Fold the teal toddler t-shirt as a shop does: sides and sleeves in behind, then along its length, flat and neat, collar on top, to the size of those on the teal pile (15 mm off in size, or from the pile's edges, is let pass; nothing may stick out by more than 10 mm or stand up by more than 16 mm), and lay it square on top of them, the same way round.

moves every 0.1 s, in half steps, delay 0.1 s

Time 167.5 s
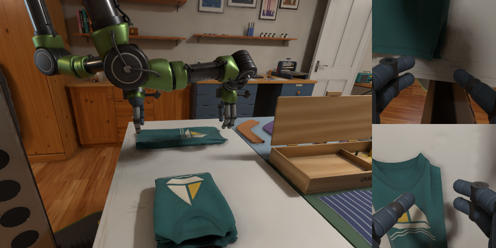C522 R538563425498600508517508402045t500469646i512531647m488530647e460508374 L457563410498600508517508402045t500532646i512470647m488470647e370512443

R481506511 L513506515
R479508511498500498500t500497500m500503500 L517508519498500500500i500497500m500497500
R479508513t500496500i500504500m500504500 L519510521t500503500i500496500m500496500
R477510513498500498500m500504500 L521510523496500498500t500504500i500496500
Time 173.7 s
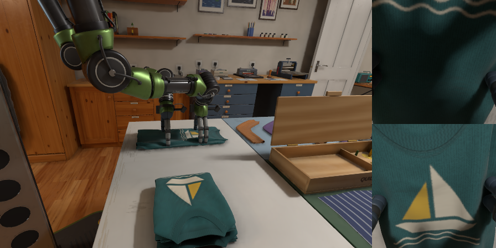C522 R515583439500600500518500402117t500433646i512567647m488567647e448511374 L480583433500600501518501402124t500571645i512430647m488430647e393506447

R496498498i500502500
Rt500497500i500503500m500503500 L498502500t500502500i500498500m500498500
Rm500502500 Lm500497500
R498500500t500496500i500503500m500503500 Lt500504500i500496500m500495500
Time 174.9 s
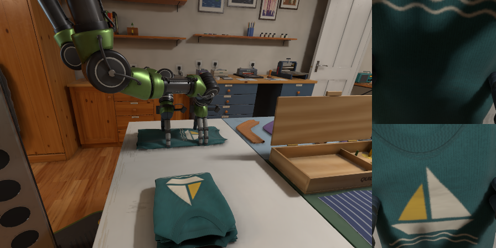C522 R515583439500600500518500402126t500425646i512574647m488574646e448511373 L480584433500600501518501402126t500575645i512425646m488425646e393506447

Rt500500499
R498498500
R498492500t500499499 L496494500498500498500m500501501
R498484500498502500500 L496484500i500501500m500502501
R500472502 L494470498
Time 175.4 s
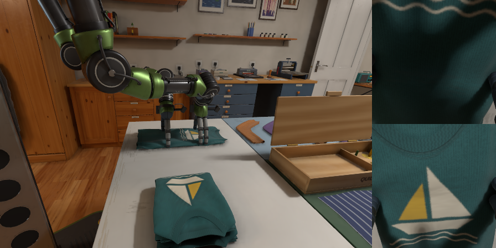C522 R515583439500600500518500402126t500425645i512574647m488574646e448511373 L480583433500600500518500402126t500575645i512425646m488425646e393506447

R504462502t500502501i500499500m500499500 L490460499t500499501i500502501
R510464503i500498500m500498500 L480464497t500495502i500504502m500504502
R516472503t500503501i500497500m500497500 L472472496t500491503i500507502m500506502
R524482505t500505501i500498501m500497501 L464484494498502500500t500498500i500502500m500502500
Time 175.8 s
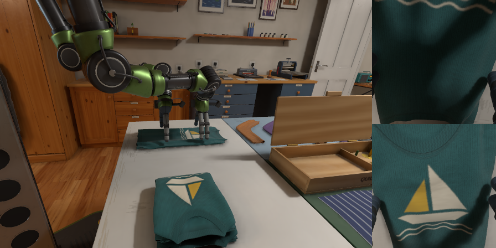C522 R516577439500600500517500402126t500426646i512572647m488572647e448511374 L478577432500600500518500402126t500573647i512428647m488428647e390507447

R530488506t500503500i500498500m500498500 L457488492t500499500i500501500m500501500
R537492508t500504501i500496501m500496501 L449494491t500502498i500499499m500499499
R539496508t500501499i500498499m500498499 L445496491500500500500t500498500i500501500m500501500
R539498508t500503500i500499500m500498500 L443500491t500490503i500508502m500507502
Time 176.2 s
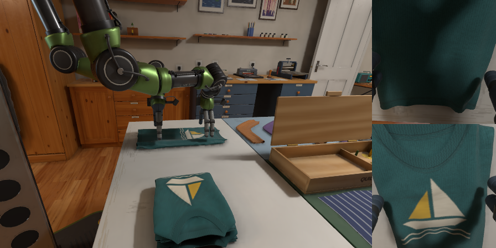C522 R522575440500600499518499402121t500431646i512569647m488569647e452510376 L471575431500600499517499402122t500570646i512431647m488430648e383509446

R538502506t500508502i500495502m500495502 L443502491t500499500i500499500m500499500
R537504508t500501500i500499500m500499500 L445504491t500496501i500503501m500503501
R535506508t500504501i500495501m500495501 L449508491t500504497i500498498m500498498
R528510506t500498499i500503499m500502499 L457512492t500499500i500501500m500501500
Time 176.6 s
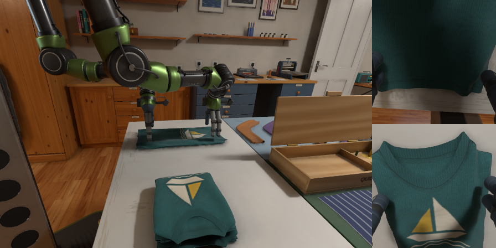C522 R529576442500600499517499402113t500435647i512566648m488565648e458508379 L461576429501600499517499402115t500566648i512434648m488433648e373511446

R524514505t500504500i500499500m500498500 L464516494t500489502i500508502m500508502
R518522501t500497499i500502499m500503499 L472522496t500501500i500499500m500499500
R512528501m500502499 L480528495t500495500i500504500m500503500
R504528500 L488528497t500508497i500495497m500496497
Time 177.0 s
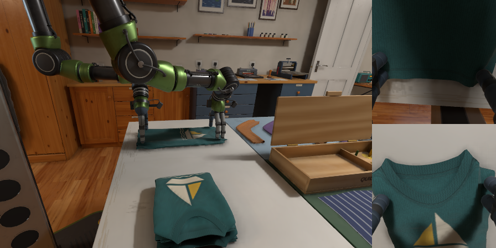C522 R533579442500600499517499402113t500435646i512566647m488565647e463506382 L456579428500600499517499402109t500562648i512437649m488436649e367512446

R500520500t500498499 L494522498t500502499i500497499m500497499
R498510500 L498512500t500497500i500501500m500501500
hold
R498500500 L498502500t500497500i500502500m500502500
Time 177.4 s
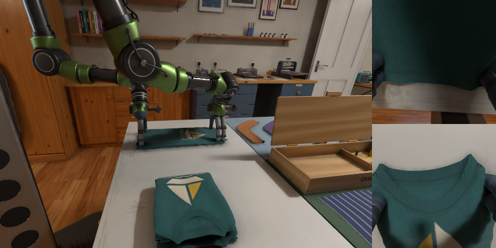C522 R534583443500600499517499402117t500432645i512567647m488567647e465506383 L455583428500600499517499402111t500563647i512435648m488434648e366512445

Lt500501500
Lt500502499
Rt500499500 Lt500502499m500500499
R498500500 Lt500502499i500499499
hold
R498502500 L498502500
Li500501500
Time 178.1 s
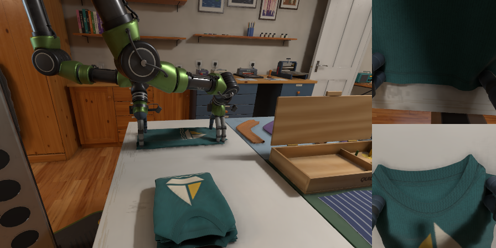C522 R534583443500600499517499402119t500431645i512567647m488567647e465505383 L455583428500600499517499402111t500563646i512436647m488434646e366512445

L498502500
hold
R498502500m500501500
Rt500498500i500502499m500503500
R498502498 L498500498t500502500i500499500m500500501
Rt500496500i500505500m500505500 L498498498t500504500i500497500m500498500
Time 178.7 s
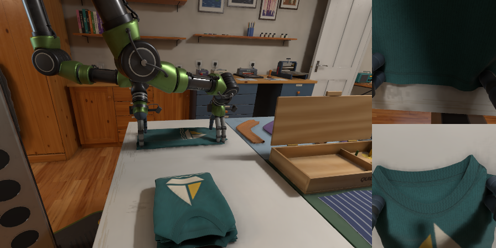C522 R534583443500600499517499402120t500431645i512568647m488568646e465505383 L455583428500600500517500402111t500564646i512436647m488434646e366512445

R498500496t500496500 L498498496t500508500i500493500m500495500
Rt500495500i500505500m500504500 Lt500505500i500496500m500497500
R498502498m500503500 Lt500506500i500493500m500494500
R498502498t500496500i500503500m500503500 L500498498t500504500i500494500m500495500
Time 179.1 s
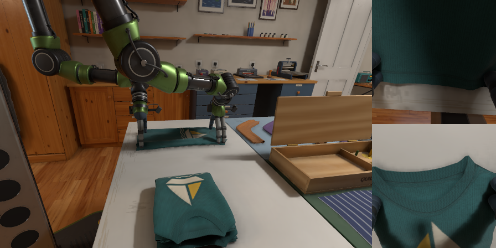C522 R534583442500600500517500402126t500426645i512573646m488573646e465505383 L455583428500600499517499402123t500570646i512430647m488430646e366512445

L500498496t500504500i500494500m500494500
Li500498500
R498502498m500499500 L498502498i500501500m500500501
Rt500501500i500499500m500498500 Li500502500m500502500
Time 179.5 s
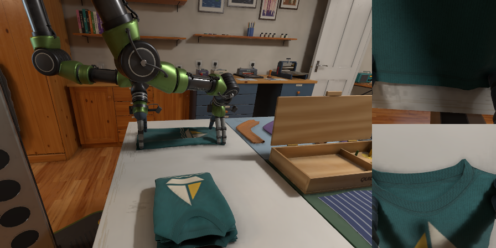C522 R534584442500600500518500402126t500423645i512576646m488576646e465505383 L455583427500600499517499402126t500575646i512423646m488423646e366512445

Rm500498500 L498502500i500502500m500503500
Rt500502500i500499500
Ri500499500m500499500 Lm500502500
Rt500503500
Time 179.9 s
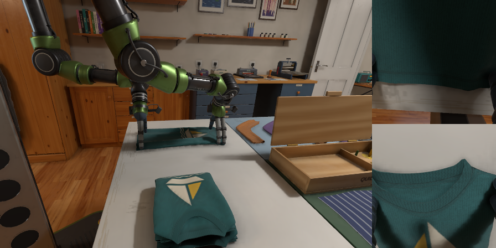C522 R534584442500600500518500402126t500423645i512575646m488575646e465505383 L455583427500600499517499402126t500576646i512426646m488425646e367512445

Ri500498501
Rt500503501m500499501 Lm500502501
R496502500
R496504500 Li500501501
Rt500503501i500498501
R498506498
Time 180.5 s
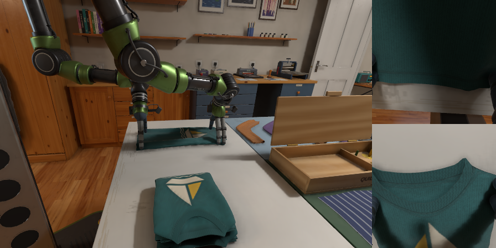C522 R534584442500600500517500402126t500424645i512575646m488575647e465505383 L455583427500600500517499402126t500576646i512426647m488426646e367512445

Ri500497501
hold
Rt500503502i500496501m500498501 Li500501500
hold
Ri500496501
Rm500498500 Li500501500
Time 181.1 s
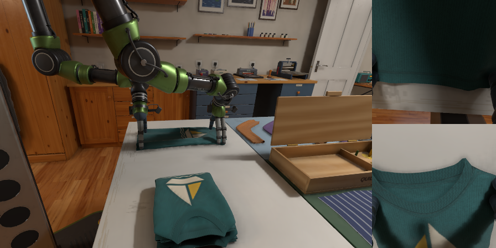C522 R534584442500600500518500402126t500424645i512574646m488574647e465505383 L455583427500600500517500402126t500576646i512426647m488426646e367512445

hold
L498498500500500500500
Rt500504502 L498494500
L500486500500498500500m500501501
Ri500496502 L504474500
L508464502t500499500
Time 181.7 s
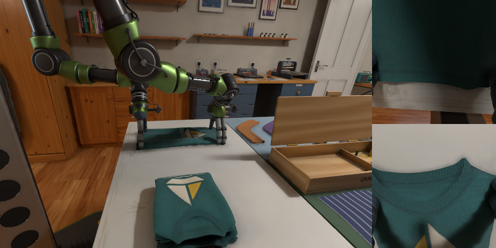C522 R534584442500600500518500402126t500424646i512574646m488573646e465505383 L455582427500600500518500402126t500576646i512427647m488427647e366512445

L518464503m500500499
Rm500499501 L528474506
L541482508t500496501i500503501m500502500
L549488511t500499500i500501500m500501500
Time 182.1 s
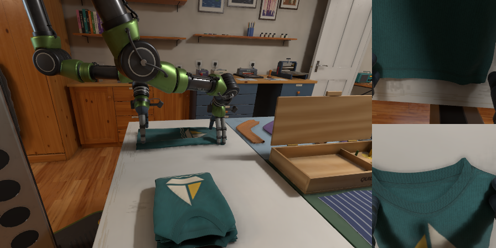C522 R534584442500600500518500402126t500425646i512574646m488574646e465505383 L457577428500600500518500402126t500574646i512427647m488427647e368512445

Rt500504501m500499500 L557490513t500498501i500502501m500503501
L565492514t500500499i500500499m500501500
L571494514t500498501i500502501m500502501
L573498516t500500499i500501499m500500499
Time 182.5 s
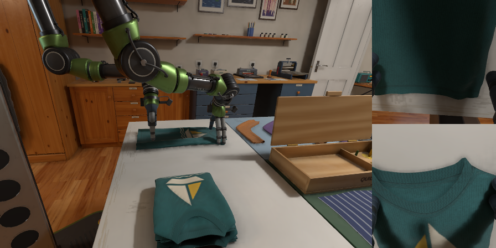C522 R534584442500600500518500402126t500425645i512574646m488574647e465505383 L467575430500600500518500402126t500572647i512429647m488429647e378510446

Rm500500501 L575500518t500499500i500501500m500502500
L575502518t500500499i500500499m500500499
Ri500496502 L573502516t500498501i500502501m500502501
L569504514t500500499i500500499m500499500
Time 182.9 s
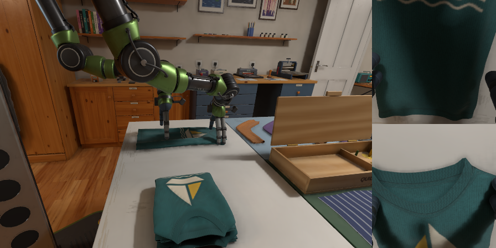C522 R534584442500600500517500402126t500425645i512574646m488574647e465505383 L480575433500600499518500402123t500571646i512430647m488431647e392507447

R496506498m500499500 L563506514i500499500
L557508513t500501499
L549512511i500499500
Rt500504502 L539514510
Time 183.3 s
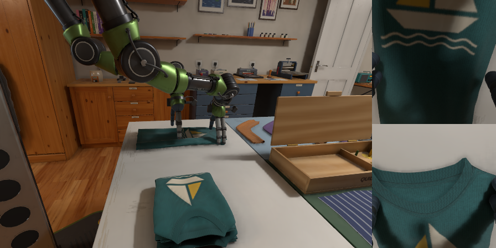C522 R534584442500600500517500402126t500425645i512574647m488574647e465505383 L492576436500600499518500402124t500571645i512430647m488430647e405501448

Rm500499500 L526522506
L516526505
L508526502
L502520500
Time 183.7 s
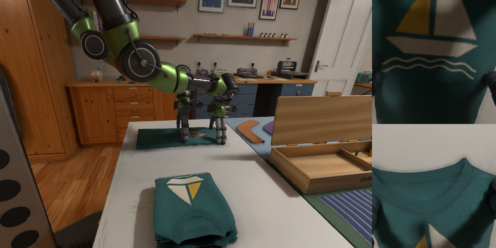C522 R534584442500600500517500402126t500425646i512574647m488574647e465505383 L498580437500600500518500402124t500571645i512430647m488430647e413495449

R496504498
R496506498 L498506500
L498502500500500500500
Rt500503501i500496501 L498500500
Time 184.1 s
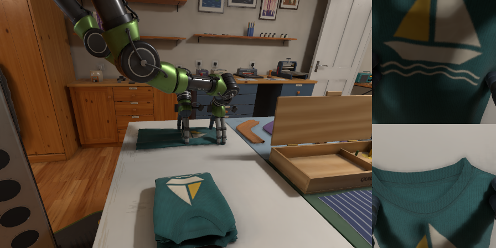C522 R534584442500600500517500402126t500425646i512574647m488574647e465505382 L499583437500600500518500402125t500571645i512429647m488430647e415494449

hold
Li500501500
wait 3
Lm500501500
hold
L498500500
hold
L498502500
Rm500501500
Rm500501500 L498500500
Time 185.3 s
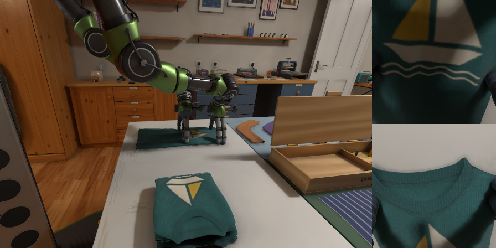C522 R534584442500600500517500402126t500425645i512574646m488574647e465505382 L499583437500600500518500402124t500571645i512430647m488430647e416494449

Rt500503502m500500501
Rm500499500
Lt500500501
hold
Ri500496502 Lt500499501
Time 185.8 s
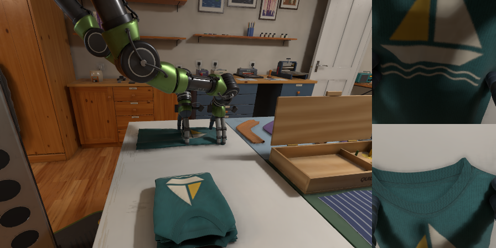C522 R534584442500600500517500402126t500425646i512574646m488574647e465505382 L499583437500600500518500402125t500572645i512430647m488430647e416494449

Rt500504501 Lt500499500m500500499
L492500498i500499500
L484500497m500499500
L474500496
